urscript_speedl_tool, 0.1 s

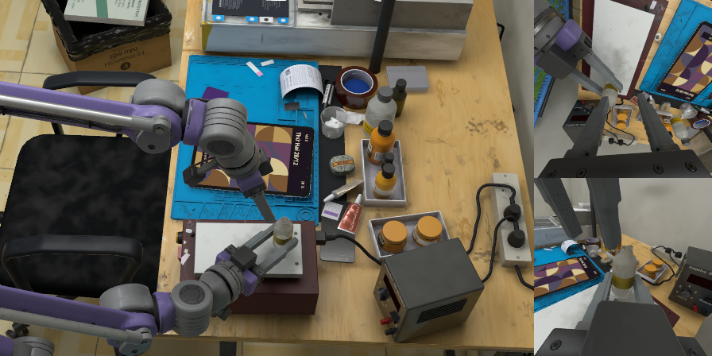R 85 1300 777, 65 24 72, 75 0 -67, 33. L 48 1224 798, 29 96 6, -34 4 94, 46. Camera 1455, 4 82 57, 100 -4 0

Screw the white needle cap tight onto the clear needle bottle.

speedl(in_tool([0.000, 0.000, 0.000, 0.00, 0.00, 0.00]), a=5) # right
rq_move(176) # right
speedl(in_tool([0.044, 0.205, 0.095, -0.15, 0.34, -1.47]), a=5) # left
rq_move(134) # left
